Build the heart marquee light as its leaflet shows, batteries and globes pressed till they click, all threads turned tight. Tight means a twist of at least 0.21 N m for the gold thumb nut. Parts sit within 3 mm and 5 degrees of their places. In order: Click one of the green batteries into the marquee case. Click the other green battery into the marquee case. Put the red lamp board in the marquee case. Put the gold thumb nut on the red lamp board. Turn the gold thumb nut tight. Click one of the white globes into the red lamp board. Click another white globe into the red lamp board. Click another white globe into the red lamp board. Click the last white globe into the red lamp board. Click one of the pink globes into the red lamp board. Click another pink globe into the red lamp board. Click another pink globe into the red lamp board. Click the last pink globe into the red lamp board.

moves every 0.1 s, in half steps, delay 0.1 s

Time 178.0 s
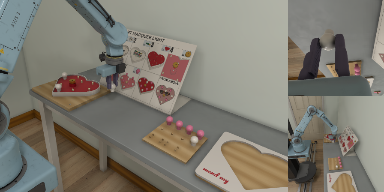C528 R473600461500600500562500579024e429498417

R417500564
R419500563
R425504559501500498500
R435510550
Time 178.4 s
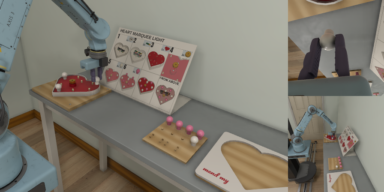C528 R453601476500600499562500579024e416501423

R456514534
R476518518
R491514507
R497504501
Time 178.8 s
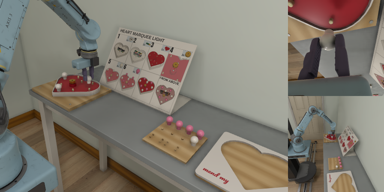C528 R446604481500600500562500579024e413503426

hold
hold
R501516503
R503530503
R503534503
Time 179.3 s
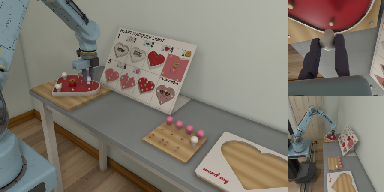C528 R446605481500600500562500579024e413504427

R501528503
R500524500
R500522500
R500518500
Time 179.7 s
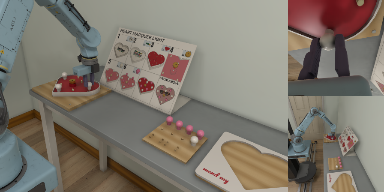C528 R446612482500600500562500579024e414507431

R500520500
R500522500
R500518500
R500506500
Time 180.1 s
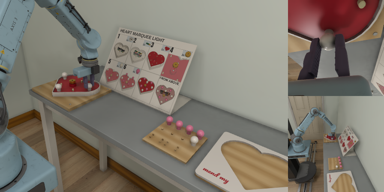C528 R446613482500600500562500578024e415507431

R500496500
R500494500
R500494500
hold
